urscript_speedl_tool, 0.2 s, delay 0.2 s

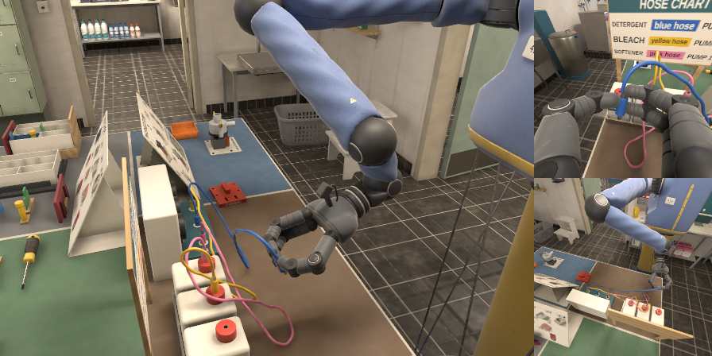R 13 512 592, -80 38 -46, -47 7 88, 6, tips 0 -16 158, 15 11 160, -15 14 160. Base. Camera 764, 0 49 87, 100 0 0

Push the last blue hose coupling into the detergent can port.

speedl(in_tool([-0.024, -0.030, 0.169, -0.20, 0.61, -0.26]), a=5)
rq_move(255)
set_thumb([0.000, 0.000, 0.000])
set_index([0.000, 0.000, 0.000])
set_middle([0.000, 0.000, 0.000])
set_base([0.000, 0.000, 0.00])
